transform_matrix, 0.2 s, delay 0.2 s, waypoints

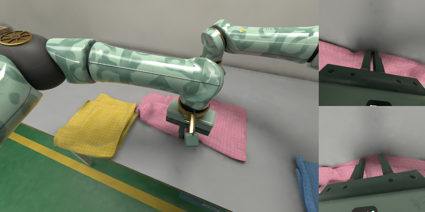R 631 -156 162, -2 3 -100, -8 -100 -3, 40. L 452 -77 157, 0 0 -100, 41 91 0, 8. Base. Head 0 48. Camera 252 0 515, 67 0 -74, 0 -100 0
right matrix: 0.997 -0.077 -0.015 0.631 -0.076 -0.997 0.030 -0.156 -0.017 -0.029 -0.999 0.162; gripper: 0.040
left matrix: -0.913 0.408 0.004 0.452 0.408 0.913 -0.003 -0.077 -0.005 -0.001 -1.000 0.157; gripper: 0.008
base: 0.000 0.000 0.000
head: 0.000 0.839

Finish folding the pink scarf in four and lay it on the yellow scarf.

right matrix: 0.997 -0.077 -0.014 0.630 -0.077 -0.997 0.031 -0.156 -0.016 -0.030 -0.999 0.159
left matrix: -0.913 0.409 -0.003 0.452 0.409 0.913 -0.003 -0.078 0.002 -0.004 -1.000 0.153; gripper: 0.006
